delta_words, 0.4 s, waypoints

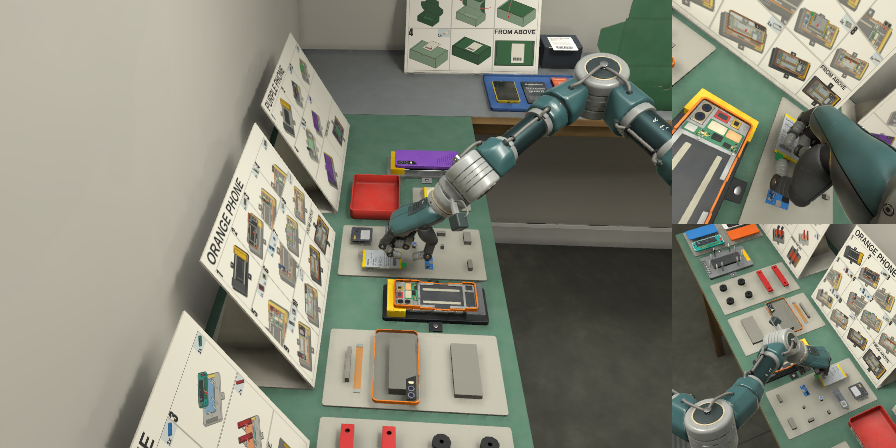R 124 799 975, 1 100 4, -99 0 17, 8, tips 17 30 106, 18 64 107, 6 44 74, -10 40 66, -21 39 59. Base. Camera 833, -1 59 81, 100 2 0

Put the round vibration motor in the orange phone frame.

R right 26 down 7 away 93 tipaway 1 ccw 5 open 1t500500500i500500500m500500500r500500500l500500500 B500500500
